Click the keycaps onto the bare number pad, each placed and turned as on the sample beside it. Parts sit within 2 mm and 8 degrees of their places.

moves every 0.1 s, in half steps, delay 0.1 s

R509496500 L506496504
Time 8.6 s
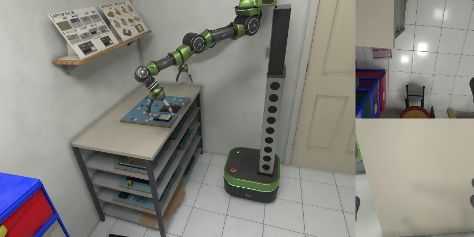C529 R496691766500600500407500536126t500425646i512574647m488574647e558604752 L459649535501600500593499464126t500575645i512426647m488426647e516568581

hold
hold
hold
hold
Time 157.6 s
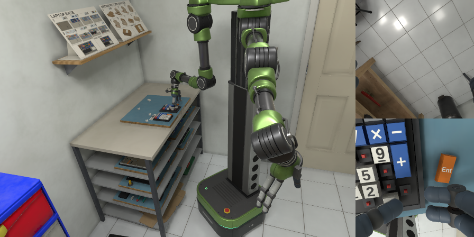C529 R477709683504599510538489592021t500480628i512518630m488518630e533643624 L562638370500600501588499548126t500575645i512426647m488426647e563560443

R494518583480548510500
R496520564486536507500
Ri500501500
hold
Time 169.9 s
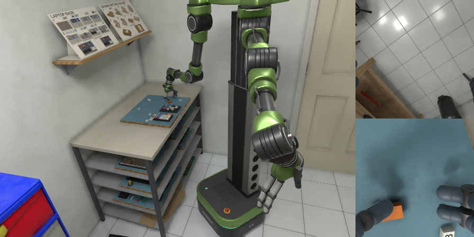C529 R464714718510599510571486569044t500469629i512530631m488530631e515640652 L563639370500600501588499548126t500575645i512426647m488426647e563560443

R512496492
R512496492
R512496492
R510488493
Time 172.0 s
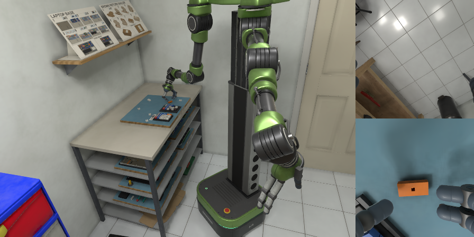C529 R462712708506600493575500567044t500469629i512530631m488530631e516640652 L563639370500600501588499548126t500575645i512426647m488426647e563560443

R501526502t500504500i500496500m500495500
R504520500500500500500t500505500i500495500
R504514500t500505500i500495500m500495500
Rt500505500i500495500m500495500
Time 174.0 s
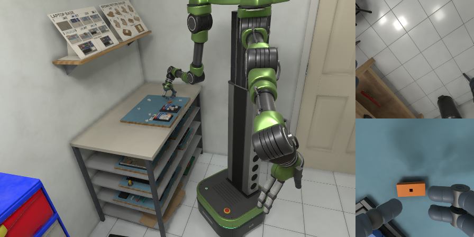C529 R462709709502600498576499564026t500478630i512522631m488521631e517641649 L563639370500600501588499548126t500575645i512426647m488426647e563560443

R525498506
R552496510501500502500
R585496514
R604500518502500504500
R604512516502500504500
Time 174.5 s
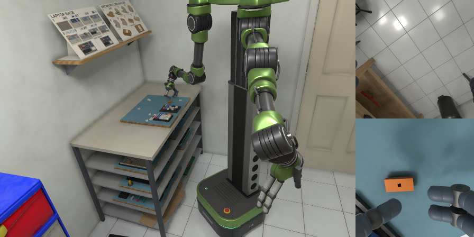C529 R468708711502600499576500565027t500478630i512522631m488521631e520642647 L563639370500600501588499548126t500575645i512426647m488426647e563560443

R589522514
R558522509
R530514507
hold
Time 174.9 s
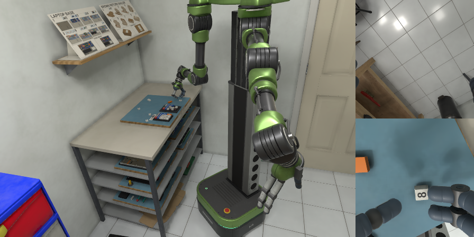C529 R482711712500600500576501564027t500478630i512522631m488521631e523643644 L563639370500600501588499548126t500575645i512426647m488426647e563560443

hold
hold
hold
R502512504
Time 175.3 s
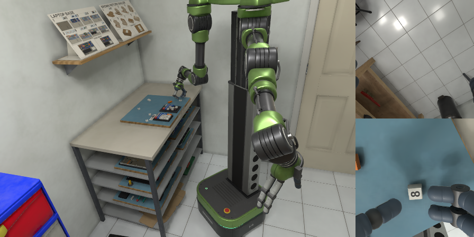C529 R483711713500600500576500565027t500478630i512522631m488521631e524643644 L563639370500600501588499548126t500575645i512426647m488426647e563560443

R502522504
R502530504
R502528504t500504500i500496500m500495500
R501524502t500505500i500495500
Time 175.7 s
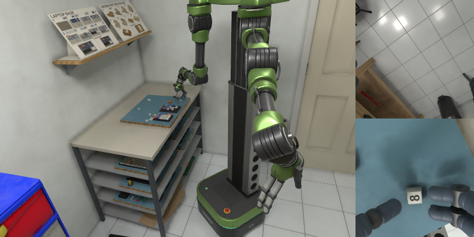C529 R484714713500600499576500565026t500478630i512521631m488521631e524643645 L563639370500600501588499548126t500575645i512426647m488426647e563560443

R501516502t500505500i500495500m500495500
Rt500505500i500495500m500494500
Rt500505500i500495500
R501500502t500502499i500499499m500499499
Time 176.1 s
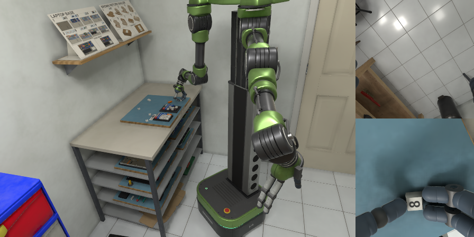C529 R484717713500600500576500565014t500484630i512516631m488515631e523642645 L563639370500600501588499548126t500575645i512426647m488426647e563560443

R501496502t500503498i500498499m500498498
R501492502
R501484502i500497499m500497499
R499468498500502500500t500503499
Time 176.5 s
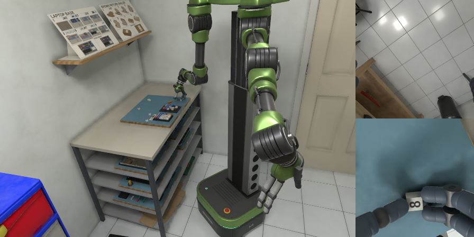C529 R484716713500600500576500565012t500485629i512515630m488514630e523642645 L563639370500600501588499548126t500575645i512426647m488426647e563560443

R494454492500508500500
R483452475500522500500
R471462454500538500500
R459478429500558500500
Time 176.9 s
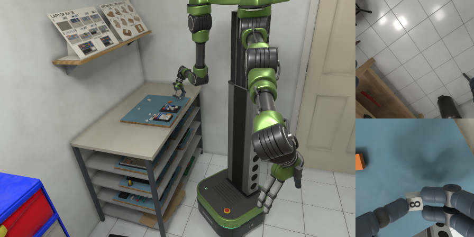C529 R482710711500600500580500560011t500486629i512514630m488514631e524643642 L563639370500600501588499548126t500575645i512426647m488426647e563560443

R446488408500574500500
R438496397499584503500
R436498391499590503500
R435500389499592503500
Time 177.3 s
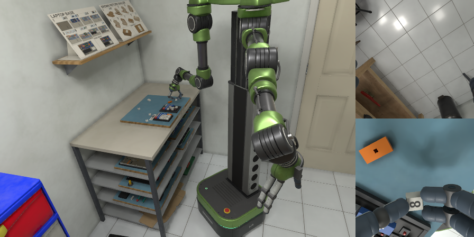C529 R472708694501600500598499518011t500486629i512514630m488514631e532643624 L563639370500600501588499548126t500575645i512426647m488426647e563560443

R436500391501590502500
R443506406501578502500
R451508424500564504500
R466508452500542504500
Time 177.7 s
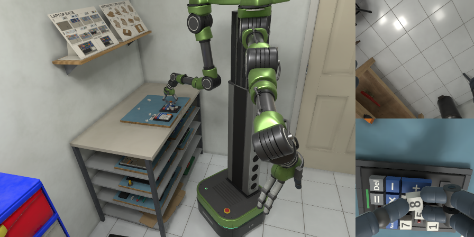C529 R464708680502600500597498478011t500486629i512514630m488514631e541642618 L563639370500600501588499548126t500575645i512426647m488426647e563560443

hold
hold
R499502498499502503500
hold
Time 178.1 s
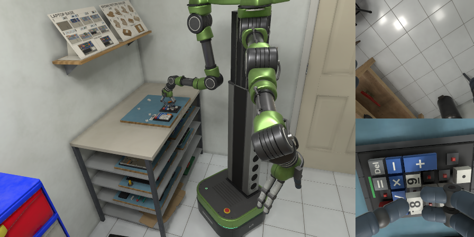C529 R460709675500600500594500465011t500486629i512514630m488514631e545641619 L563639370500600501588499548126t500575645i512426647m488426647e563560443

hold
R502500504
hold
R502506504
R501510502499498498500
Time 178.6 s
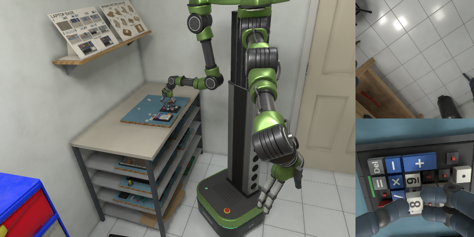C529 R461709675500600500594500465011t500486629i512514630m488514631e545641618 L563639370500600501588499548126t500575645i512426647m488426647e563560443

R501514502
R501512502
R501510502
Rt500501500i500498499
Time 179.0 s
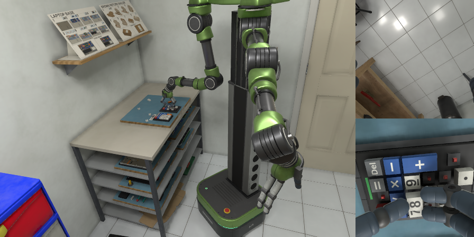C529 R461711675500600500594500466011t500486629i512514630m488514631e545641618 L563639370500600501588499548126t500575645i512426647m488426647e563560443

Ri500499500m500499500
Rt500499500i500501500m500501500
Rt500498500i500502500m500502500
Rt500496500i500504500m500504500
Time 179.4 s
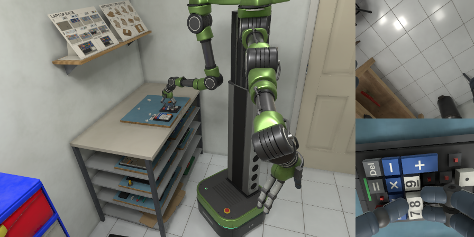C529 R461711675500600500594500466012t500485629i512515631m488514631e545641619 L563639370500600501588499548126t500575645i512426647m488426647e563560443

Rt500495500i500505500m500505500
Rt500494500i500505500m500505500
Rt500495500
Rt500496500
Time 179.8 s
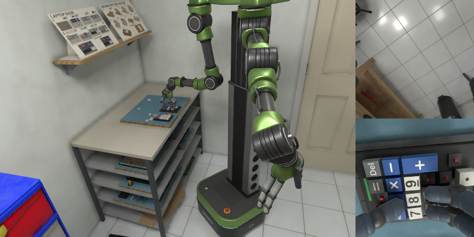C529 R461711675500600500594500466022t500480629i512519631m488519631e545641619 L563639370500600501588499548126t500575645i512426647m488426647e563560443

Rt500499500
hold
R502494504497500495500
R506486504495500489500
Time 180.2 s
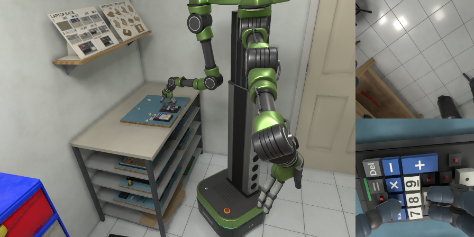C529 R461711675500600500594500466027t500477629i512521631m488521631e545641619 L563639370500600501588499548126t500575645i512426647m488426647e563560443

R518484500493500481500
R529490495491500478500
R526498494493500481500
R518506496
